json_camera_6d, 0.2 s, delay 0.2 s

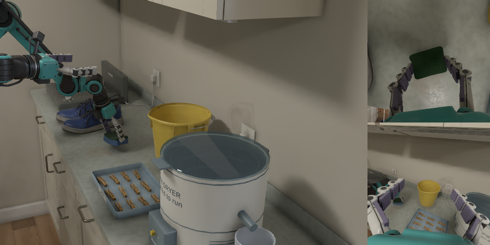R -298 -174 1288, 67 -14 73, 72 37 -59, 116. L -290 53 1824, 21 80 56, 70 28 -66, 80. Camera 787, 3 -93 -36
{"right": {"position": [-0.298, -0.174, 1.288], "rotation": [0.186, -0.919, -0.347, 0.717, 0.368, -0.591], "gripper": 0.116}, "left": {"position": [-0.290, 0.053, 1.824], "rotation": [0.680, -0.536, 0.499, 0.701, 0.277, -0.657], "gripper": 0.080}}

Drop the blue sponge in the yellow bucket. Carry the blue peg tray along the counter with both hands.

{"right": {"position": [-0.298, -0.174, 1.288], "rotation": [0.184, -0.919, -0.347, 0.718, 0.367, -0.592], "gripper": 0.116}, "left": {"position": [-0.250, -0.021, 1.775], "rotation": [0.774, -0.517, 0.366, 0.567, 0.307, -0.764], "gripper": 0.079}}
